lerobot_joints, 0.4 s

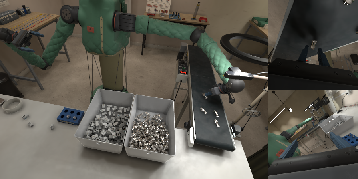R joints 19 32 9 133 -62 79 -7, 527 -211 391, -1 100 -7, 92 -2 -39, 110. L joints 110 99 -117 79 -85 111 13, 404 922 132, -43 -26 -86, 51 -86 1, 32. Torso joints 629. Base. Camera 1195 532 822, -70 -13 -70, -22 97 5
{"right_j1.pos": 19.2, "right_j2.pos": 31.8, "right_j3.pos": 9.3, "right_j4.pos": 132.7, "right_j5.pos": -61.8, "right_j6.pos": 78.8, "right_j7.pos": -6.6, "right_grip.pos": 100, "left_j1.pos": 109.6, "left_j2.pos": 98.6, "left_j3.pos": -116.8, "left_j4.pos": 79.5, "left_j5.pos": -84.6, "left_j6.pos": 111.4, "left_j7.pos": 12.8, "left_grip.pos": 29, "t1.pos": 628.8, "forward.pos": 0.0, "left.pos": 0.0, "turn_left.pos": 0.0}

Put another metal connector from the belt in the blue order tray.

{"right_j1.pos": 19.2, "right_j2.pos": 31.8, "right_j3.pos": 9.2, "right_j4.pos": 132.7, "right_j5.pos": -61.8, "right_j6.pos": 78.8, "right_j7.pos": -6.7, "right_grip.pos": 100, "left_j1.pos": 109.1, "left_j2.pos": 98.3, "left_j3.pos": -117.3, "left_j4.pos": 79.1, "left_j5.pos": -84.6, "left_j6.pos": 110.7, "left_j7.pos": 12.5, "left_grip.pos": 29, "t1.pos": 628.8, "forward.pos": 0.0, "left.pos": 0.1, "turn_left.pos": 0.0}
